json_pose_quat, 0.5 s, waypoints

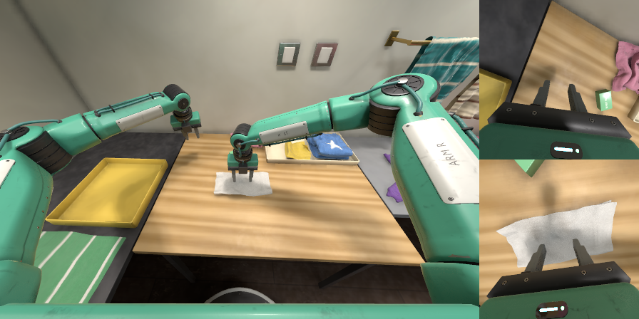R 568 -11 820, -1 0 -100, 1 -100 0, 56. L 742 217 912, 28 0 -96, 21 -98 6, 38. Base. Head 0 43. Camera 139 1 1335, 73 0 -69, 0 -100 0
{"right": {"position": [0.568, -0.011, 0.820], "rotation": [0.001, 1.000, 0.006, -0.004], "gripper": 0.056}, "left": {"position": [0.742, 0.217, 0.912], "rotation": [0.016, 0.984, 0.109, 0.141], "gripper": 0.038}, "base": [0.000, 0.000, 0.000], "head": [0.001, 0.752]}

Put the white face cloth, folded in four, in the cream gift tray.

{"right": {"position": [0.568, -0.009, 0.794], "rotation": [0.001, 1.000, 0.005, -0.005]}, "left": {"position": [0.751, 0.225, 0.913], "rotation": [0.030, 0.984, 0.012, 0.173]}}
